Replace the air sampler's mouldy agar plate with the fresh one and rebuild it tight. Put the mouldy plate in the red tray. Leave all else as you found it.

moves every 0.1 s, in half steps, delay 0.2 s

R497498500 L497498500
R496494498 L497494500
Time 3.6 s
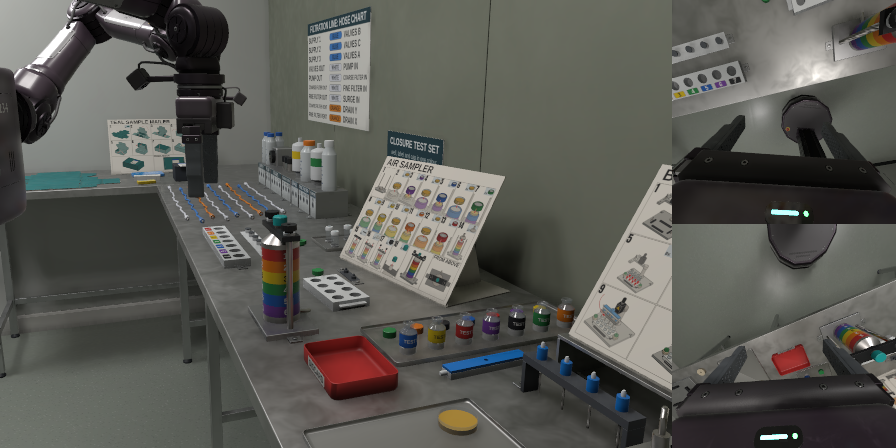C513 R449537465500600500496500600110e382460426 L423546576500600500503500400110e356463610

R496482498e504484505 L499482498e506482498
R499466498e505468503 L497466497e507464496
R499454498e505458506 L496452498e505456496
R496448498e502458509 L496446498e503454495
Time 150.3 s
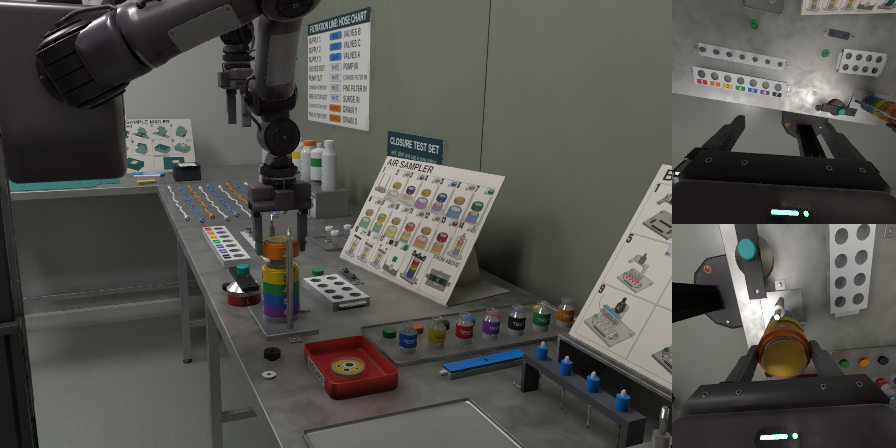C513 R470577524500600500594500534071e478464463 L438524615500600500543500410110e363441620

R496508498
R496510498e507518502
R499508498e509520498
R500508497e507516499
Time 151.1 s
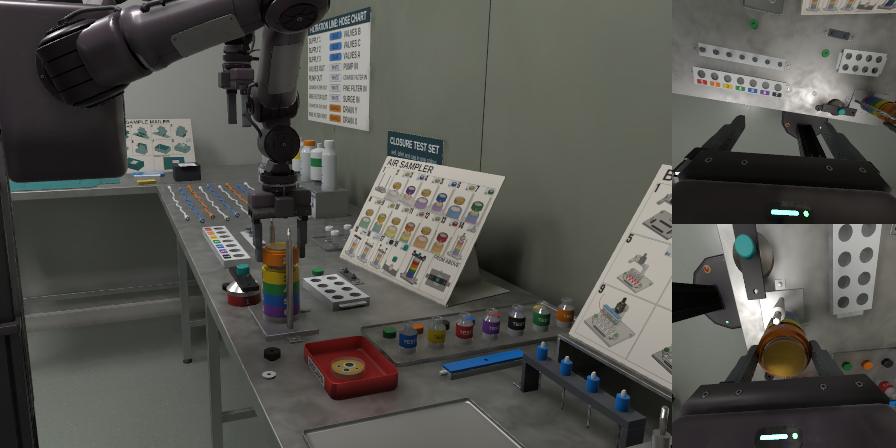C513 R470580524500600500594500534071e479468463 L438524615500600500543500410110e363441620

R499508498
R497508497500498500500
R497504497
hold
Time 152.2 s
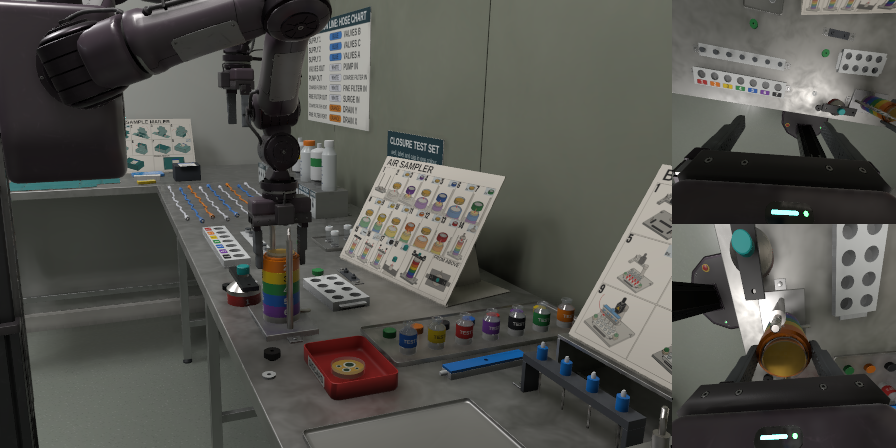C513 R470583524500600500594500535071e480470464 L438524615500600500543500410110e363441620

hold
hold
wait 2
R499480498
R499458498
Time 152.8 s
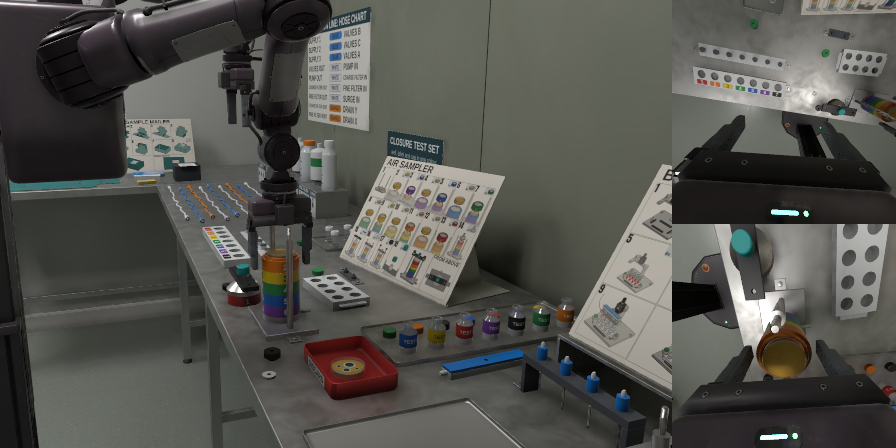C513 R470583524500600500594500535090e480471464 L438524615500600500543500410110e363441620

R496434501
R491418508
R478416523
R465426542
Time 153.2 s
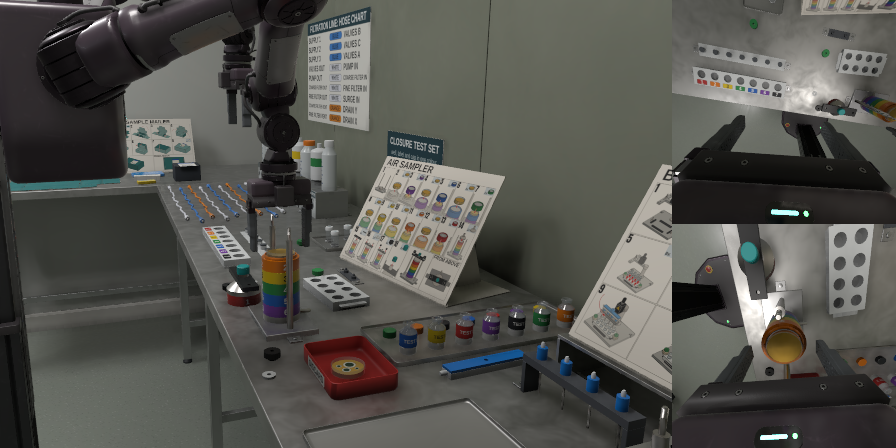C513 R470572524500600500594500535090e479466461 L438524615500600500543500410110e363441620

R451452561e487472560
R443482570
R448522566
R455556555
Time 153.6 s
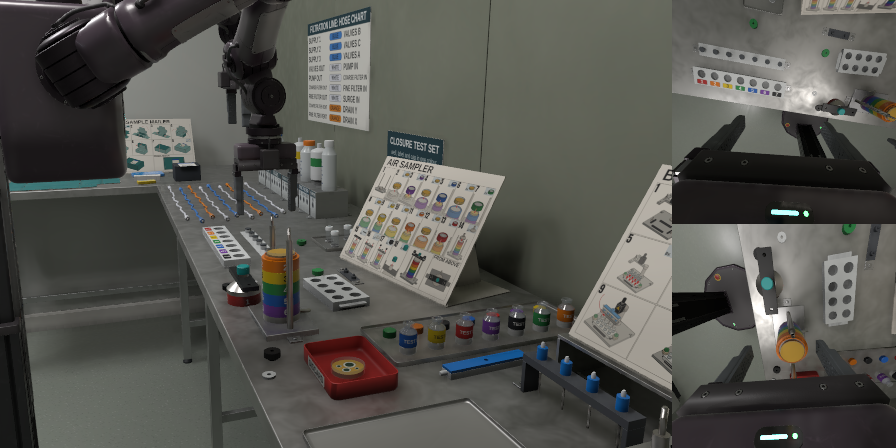C513 R461559535500600500594500535090e475458467 L438524615500600500543500410110e363441620

R465576542
R471586531
R476584527
R478576526
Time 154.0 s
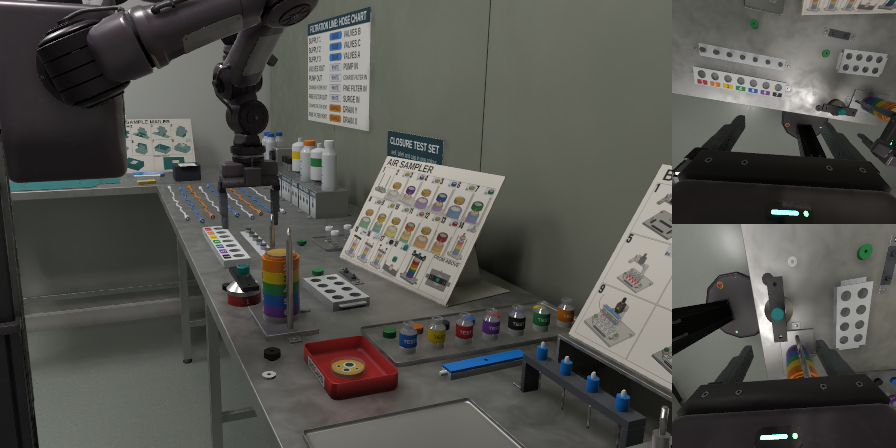C513 R452572547500600499594500535090e475464485 L438524616500600500543500410110e363441620

R481558518
R488536510
R495516504
hold
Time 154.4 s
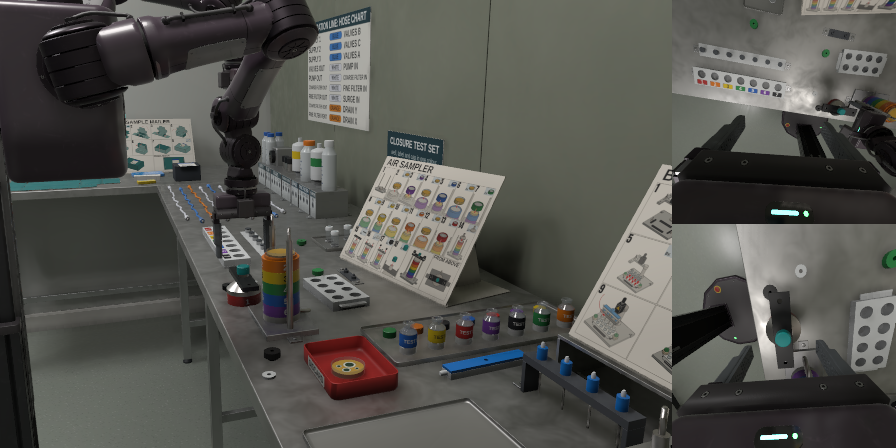C513 R448588553500600499594500535090e474476497 L438524616500600500543500410110e363441620

hold
hold
R499516498e498506507
R499538498e499518511
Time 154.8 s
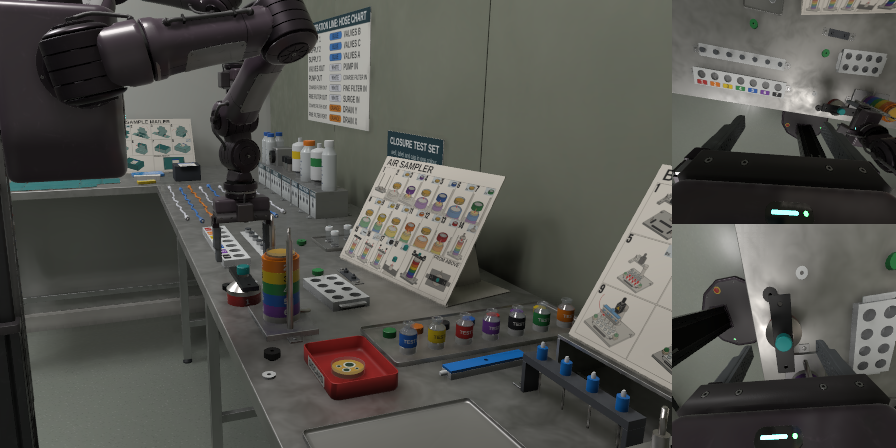C513 R448589553500600500594500535090e474477498 L438524615500600500543500410110e363440620

R499560496
R499574496
R499566496
R500552497
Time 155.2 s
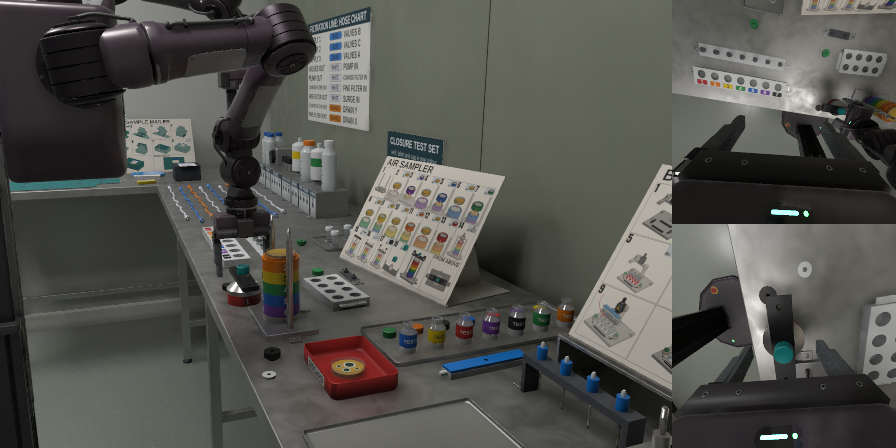C513 R448599553500600499594500535090e473482500 L438524616500600500543500410110e363440620

R497536497
R497524497e501526502
R499512498e503522497
Re502508499
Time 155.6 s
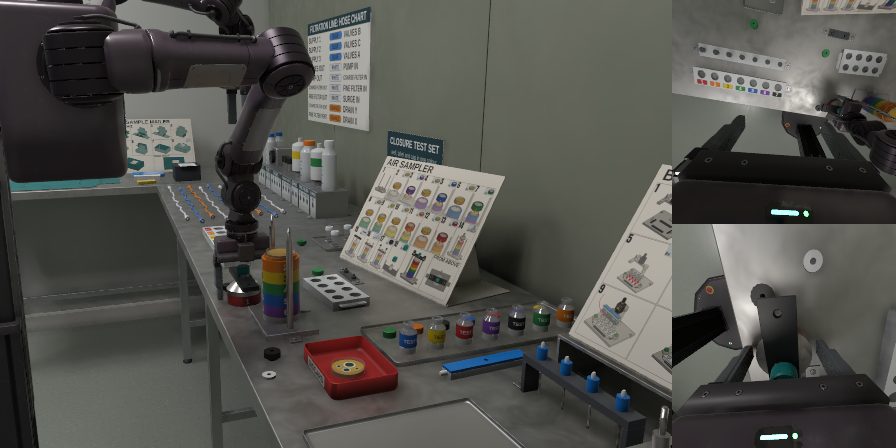C513 R448610553500600500594500535090e473490503 L438524616500600500543500410110e363440620

hold
R500498497500500500460
R499498496500500500460
R499498496500500500460
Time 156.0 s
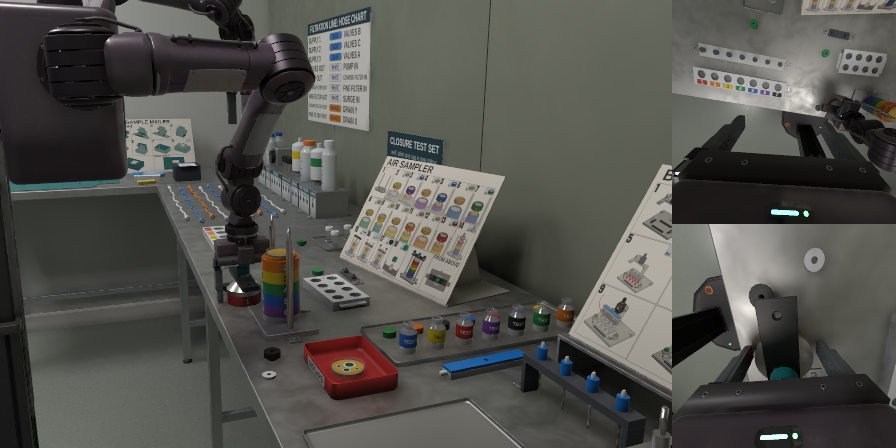C513 R448611553500600500594500535090e473493503 L438524616500600500543500409110e363441620

R499498498502500499460
R499500498502500499460
R499500498500500500490
R499500498500500500490
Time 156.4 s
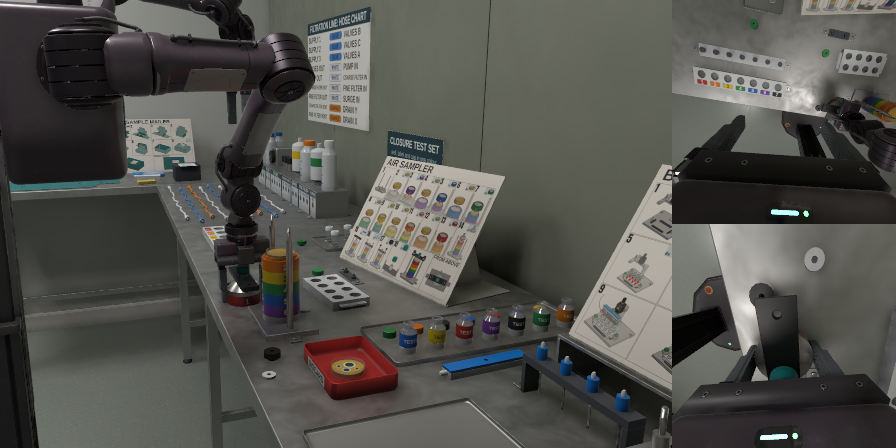C513 R448611553500600500594500535071e473493503 L438524615500600500543500410110e363441620

R499500498500500500490
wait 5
R500484497
R500466497
R499448498
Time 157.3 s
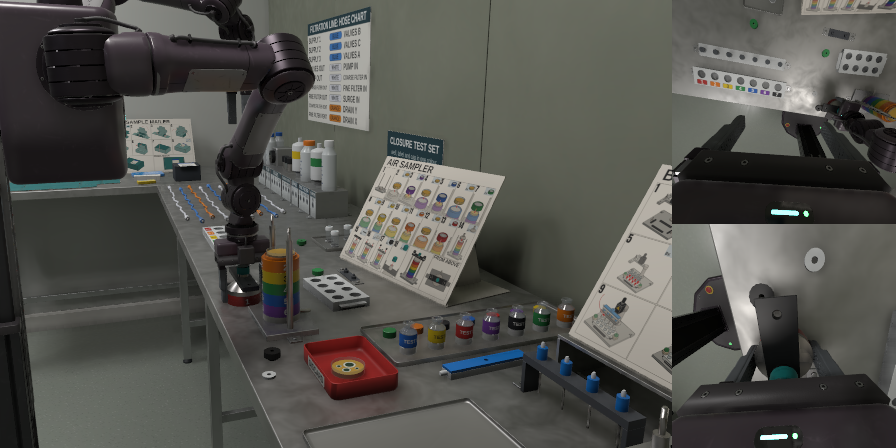C513 R448611553500600499594500535071e473493503 L438524616500600500543500410110e363441620

R497432497
R499422496
R499418496
R499416498
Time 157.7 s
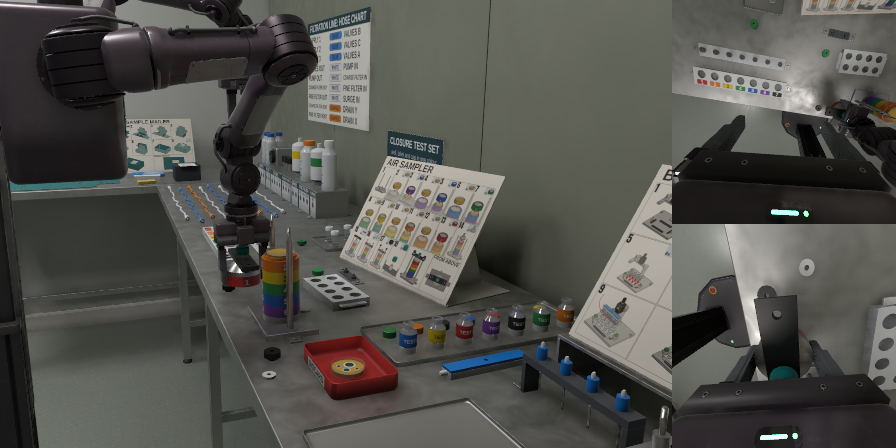C513 R448598553500600500594500535071e474486500 L438524616500600500543500410110e363441620

R499416498
R500416497
R502416493
R509420482
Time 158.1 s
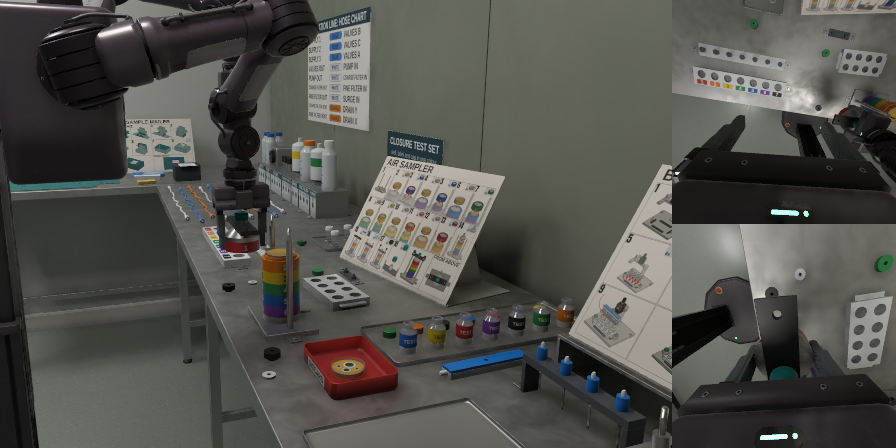C513 R448580553500600500594500535071e474474495 L438524616500600500543500410110e363441620

R520426471e502454452
R530438457e504460442
R538450445e505470431
R545468438e507484427
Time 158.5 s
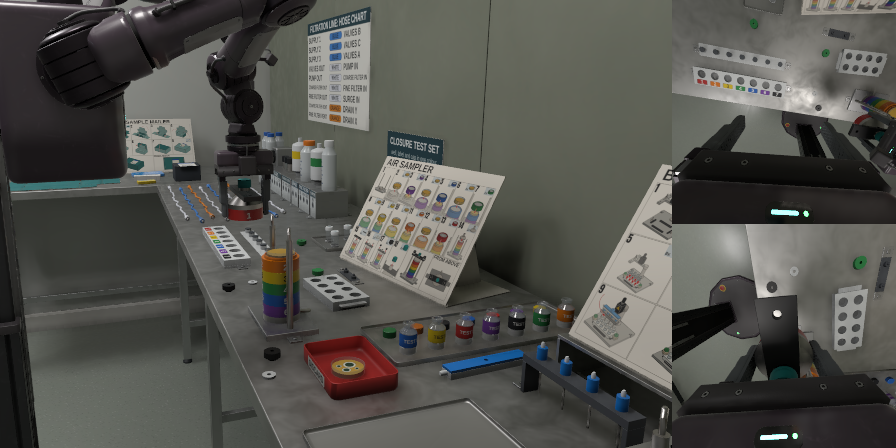C513 R451563549500600500594500535071e474464486 L438524616500600500543500410110e363441620

R548484435e507492427
R549494434500500500500e506498425
R548500435e503504431
R541516443e504510445
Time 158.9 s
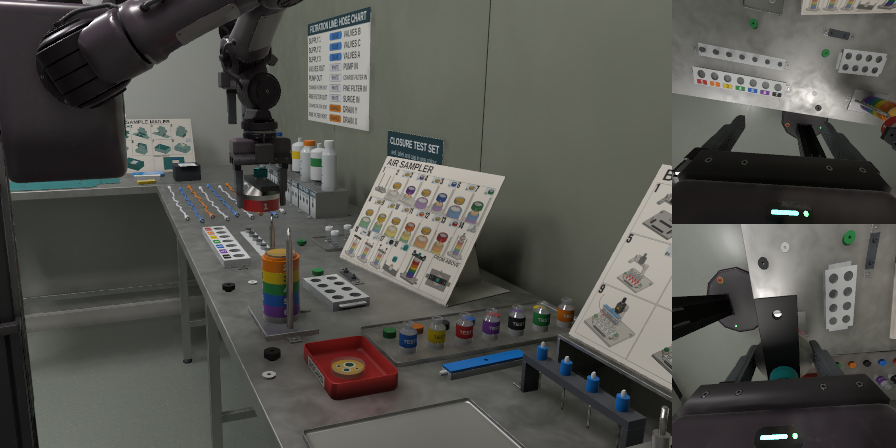C513 R461557535500600500594500535071e476459470 L438524615500600500543500410110e363441620

R532534453
R517544473
R504544492
R499534498
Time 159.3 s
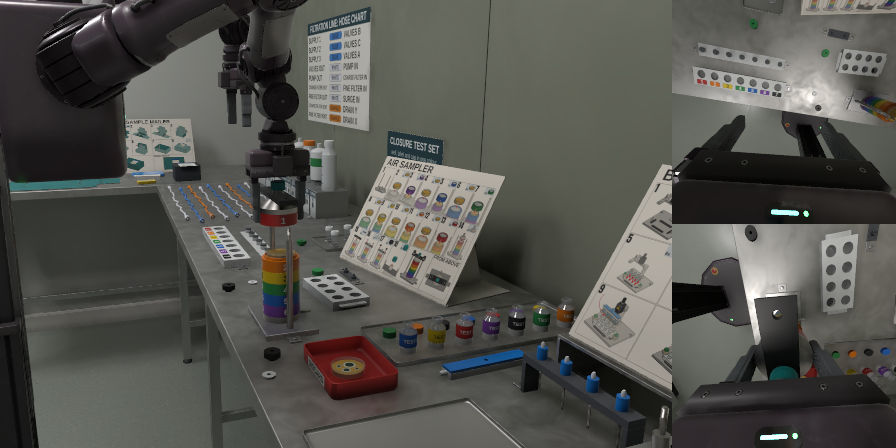C513 R470563524500600500594500535071e477462457 L438524615500600500543500410110e363440620

R497524500
R497510500
hold
hold
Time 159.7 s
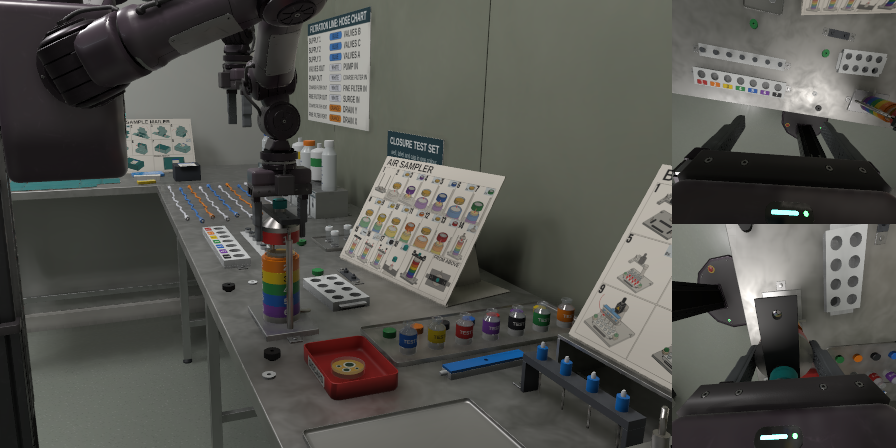C513 R470570524500600500594500535071e479466458 L438524616500600500543500410110e363441620

R499500498
R499506498
R499508498
R499508498
R497508497
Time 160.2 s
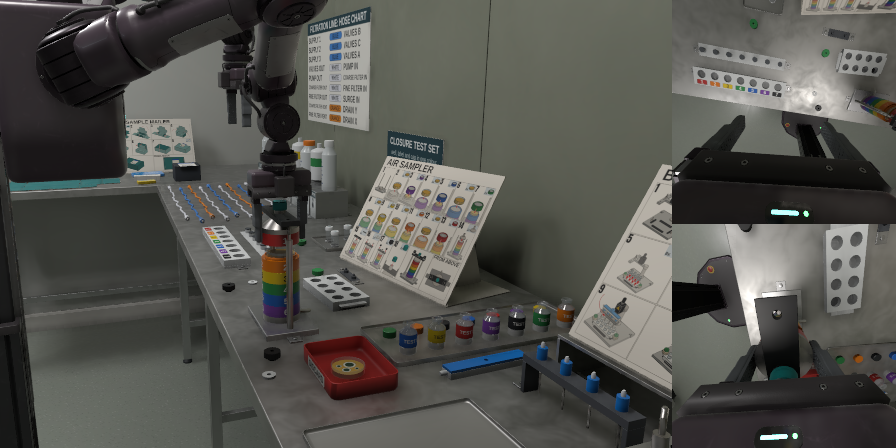C513 R470571524500600500594500535071e479467459 L438524615500600500543500410110e363441620

R497508497
R497508497
R499510498
R499510498
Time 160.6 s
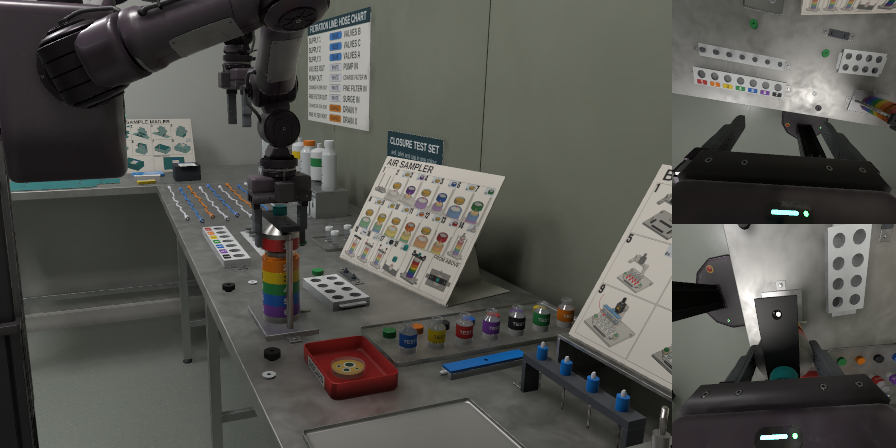C513 R470573524500600500594500535071e479468459 L438524615500600500543500410110e363441620

R499508498
R499508498
R497508497
R497508497
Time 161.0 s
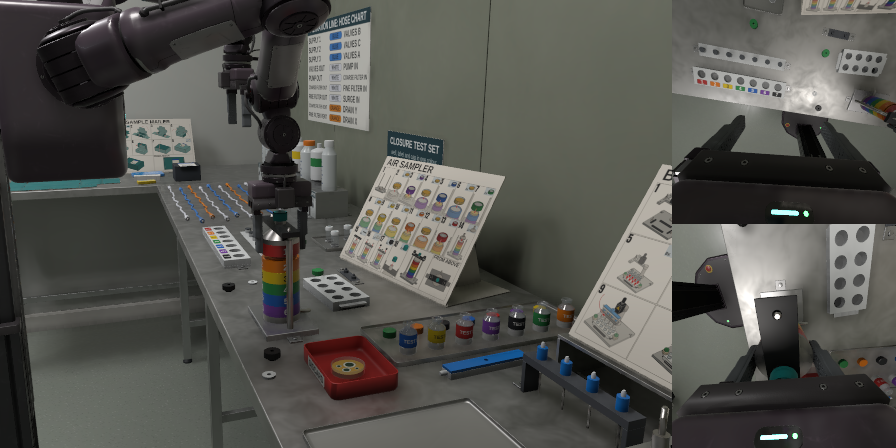C513 R470576524500600500594500535071e480470460 L438524615500600500543500410110e363441620

hold
hold
R499500498500500500518
hold
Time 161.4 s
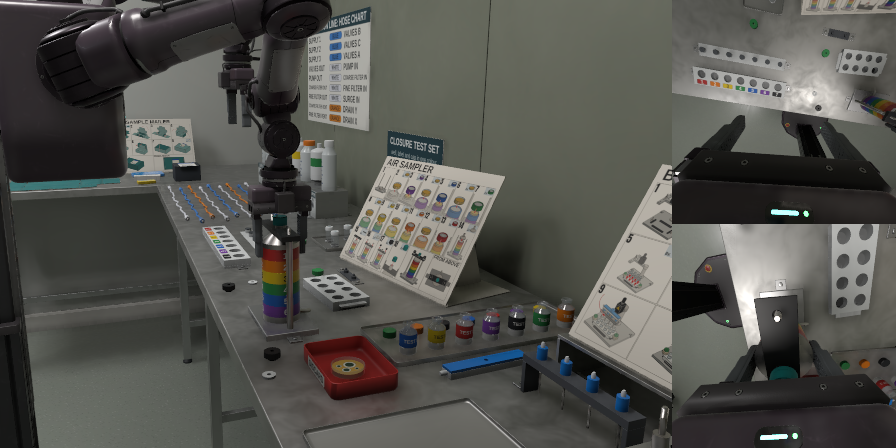C513 R470578524500600500594500535071e480471460 L438524615500600500543500410110e363440620

hold
hold
R499500498
hold
hold
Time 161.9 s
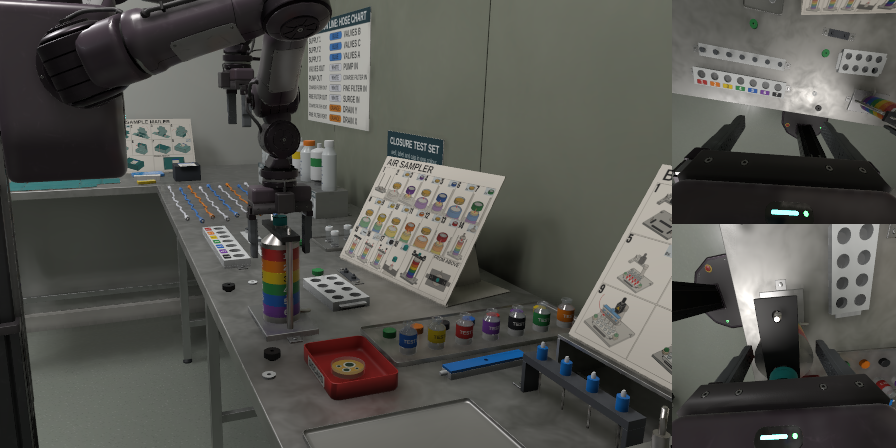C513 R470578524500600500594500535089e480471461 L438524615500600500543500410110e363441620

hold
R499478498
R499454498
R497430497e485460481
R498414494500500500460e480452475
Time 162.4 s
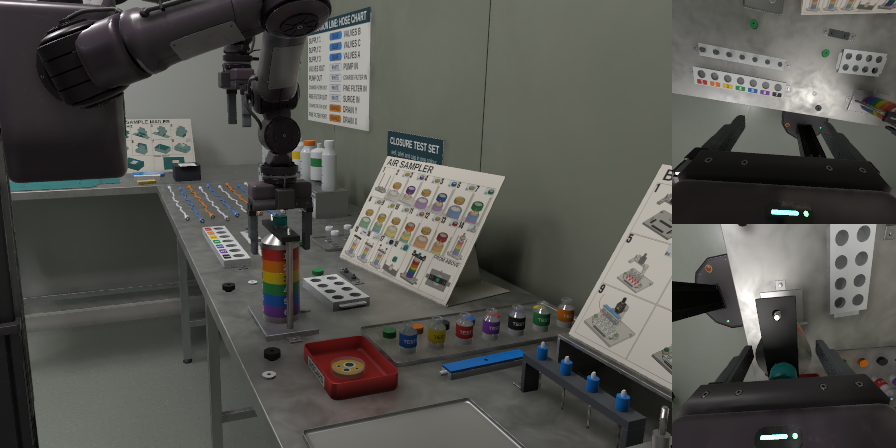C513 R471575524500600500594500535089e480470460 L438524615500600500543500410110e363441620

R498414478500498500460e477460459
R497432456500498500460e477474441
R499470426500496500460e479496424
R501508403500496500467e480518410
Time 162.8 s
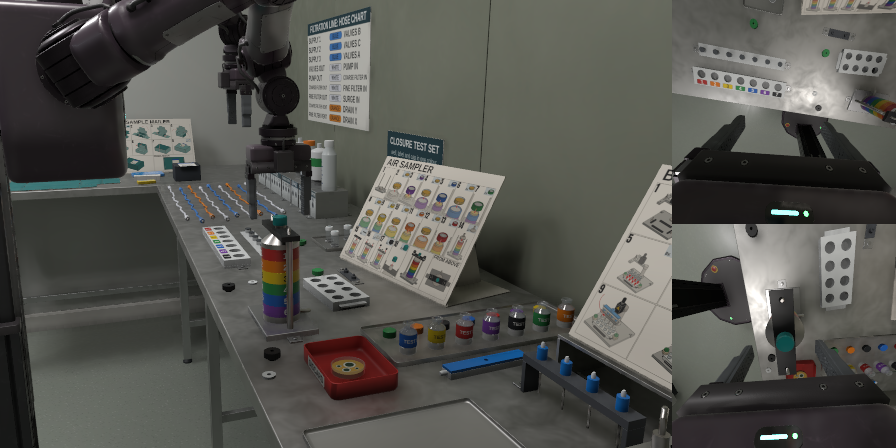C513 R470557521500600500593500536081e475461453 L438524616500600500543500410110e363441620

R500530396500496500500e478534407
R500540402500496500500e474540415
R497556417498496501500
R497572433498496501500
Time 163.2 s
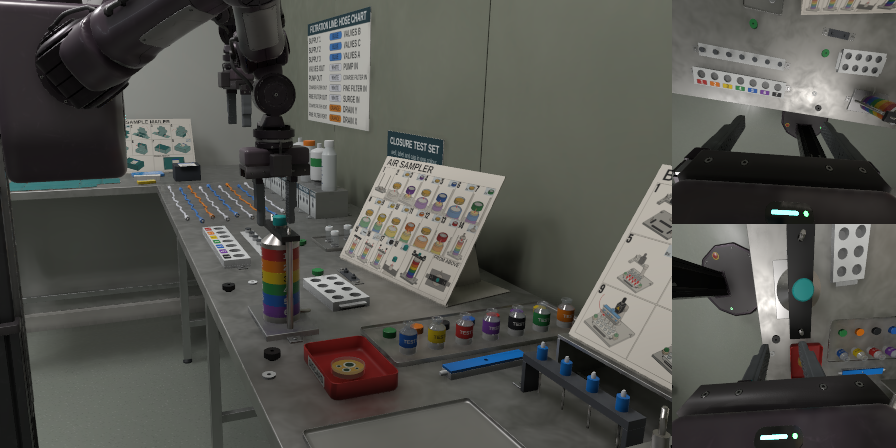C513 R470559500500600501592499539041e470463433 L438524615500600500543500409110e363441620

R497582440499496498500e488570450
R499586442e482584450
R499586442500498500500e473582452
R497584440500496500500e469570456
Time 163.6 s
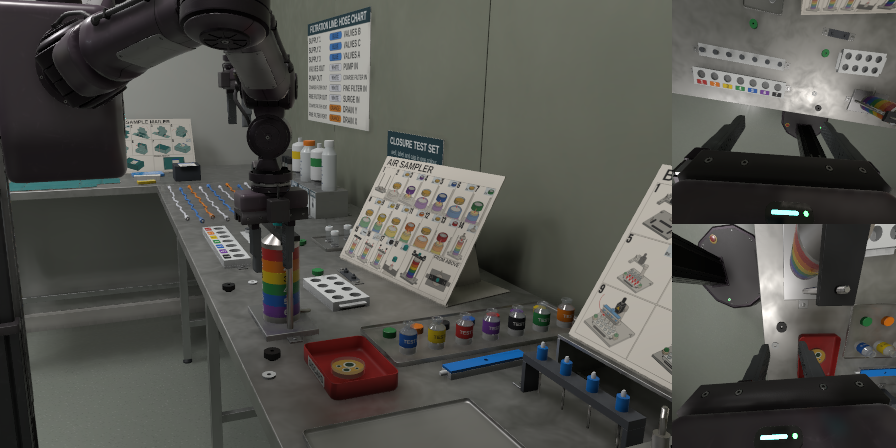C513 R470576485500600500591500542041e466476419 L438524615500600500543500410110e363441620

R497580443e464550462
R497572449e469538471 Le506500498
R498554463499498498500e479526481
R498534476e491510489
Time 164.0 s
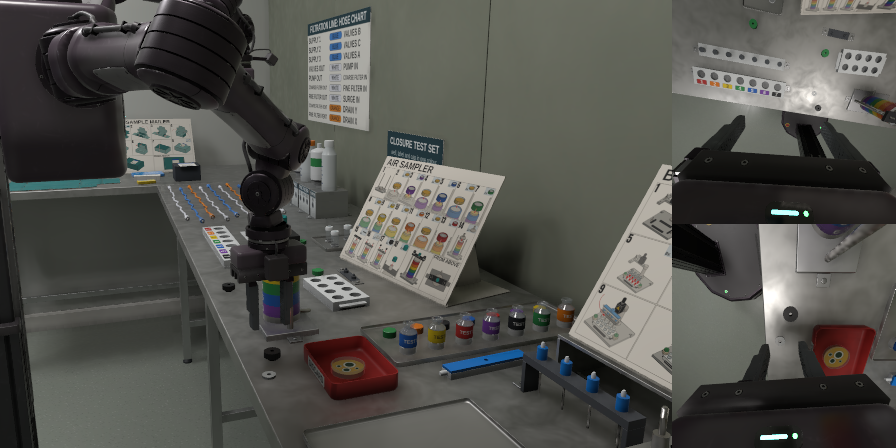C513 R470595472500600500590500543041e458492408 L438524615500600500543500410110e363440620

R498516488
R499504498
hold
hold
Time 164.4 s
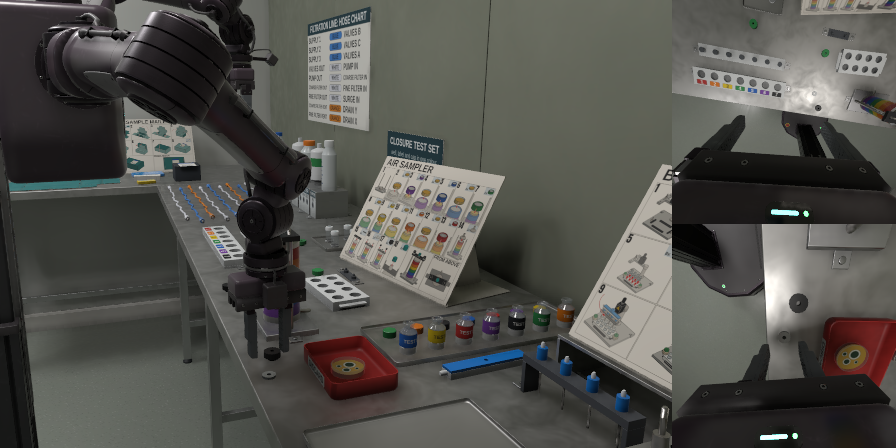C513 R470602468500600500590500544041e455495405 L438524615500600500543500410110e363440620

hold
hold
hold
R497498503
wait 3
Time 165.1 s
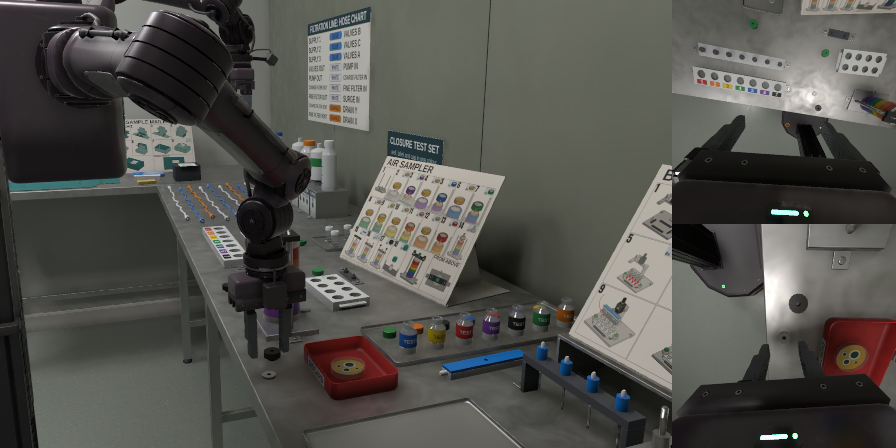C513 R470602468500600500590500544041e455495405 L438524615500600500543500410110e363440620

R497512500
R497528500
R500534500
R498532501
R497526500
